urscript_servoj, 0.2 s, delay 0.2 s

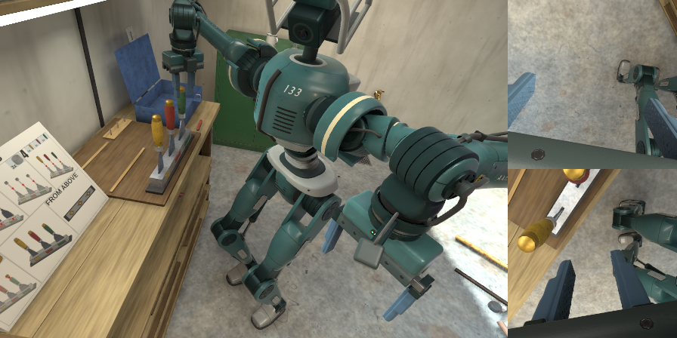R joints 136 65 -106 134 -59 97 148, 285 -236 1103, 0 -1 -100, -98 -17 0, 38. L joints 26 112 -11 108 114 -99 13, 310 471 1123, 0 0 -100, 0 -100 0, 110. Torso joints 390. Base. Camera 608 551 1481, -50 -61 -61, -83 55 13
servoj([2.3775, 1.1366, -1.8481, 2.3366, -1.0241, 1.6867, 2.5785]) # right
rq_move(168) # right
servoj([0.4546, 1.9571, -0.1910, 1.8822, 1.9946, -1.7270, 0.2196]) # left
rq_move(0) # left
set_torso([0.390])
set_base([0.000, 0.000, 0.0000])

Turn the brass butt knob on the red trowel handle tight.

halt
